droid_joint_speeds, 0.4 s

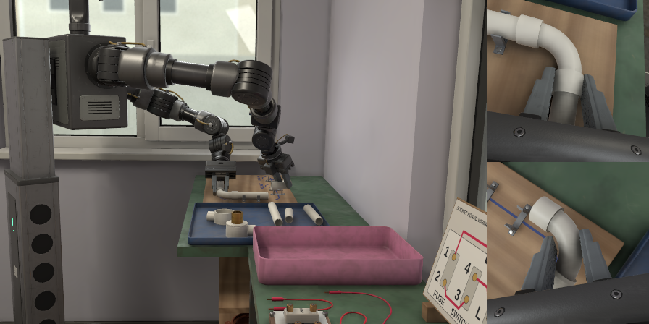R joints 84 49 -111 97 -35 -23 -64, 625 -324 70, 53 13 -84, 23 -97 0, 27. L joints 69 -9 -99 47 -51 32 -152, 470 -164 30, -40 -63 -67, -85 53 1, 29. Torso joints 747. Base. Camera -471 -1661 437, 56 81 -17, 82 -57 2

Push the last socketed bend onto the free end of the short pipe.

[-0.02, -0.08, 0.02, -0.05, -0.02, -0.03, 0.06, 1.00, 0.00, 0.00, 0.00, 0.00, 0.00, 0.00, 0.00, 1.00, 0.000, 0.000, 0.000, 0.000]
